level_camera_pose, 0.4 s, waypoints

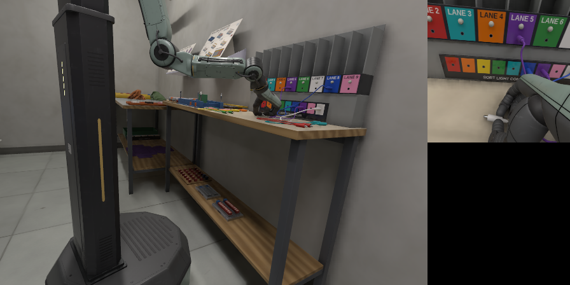R 236 86 981, -10 87 49, 98 0 21, 0, tips 23 41 128, 25 66 130, 8 52 86, -13 48 76. Base. Camera 934, 2 23 97, 100 -7 0
R559521495490587549598500521000t500500500i500500500m500500500r500500500 B500500500

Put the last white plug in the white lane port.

R553517492494587549599500513000t500504498i500496498m500500493r500501495
